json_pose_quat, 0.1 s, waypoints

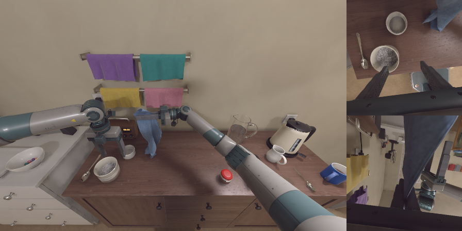R 650 189 436, -15 99 0, -99 -15 0, 5. L 510 300 306, 0 0 -100, 1 -100 0, 89. Base. Head 0 35. Camera 145 2 801, 82 0 -58, 0 -100 0
{"right": {"position": [0.650, 0.189, 0.436], "rotation": [0.464, -0.536, 0.461, 0.534], "gripper": 0.005}, "left": {"position": [0.510, 0.300, 0.306], "rotation": [0.001, 1.000, 0.003, -0.001], "gripper": 0.089}, "base": [0.000, 0.000, 0.000], "head": [0.000, 0.610]}

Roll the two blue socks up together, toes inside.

{"right": {"position": [0.642, 0.140, 0.391], "rotation": [0.446, -0.548, 0.447, 0.549], "gripper": 0.004}, "left": {"position": [0.510, 0.300, 0.305], "rotation": [0.002, 1.000, 0.002, 0.001]}, "base": [0.001, -0.001, 0.000], "head": [-0.002, 0.610]}
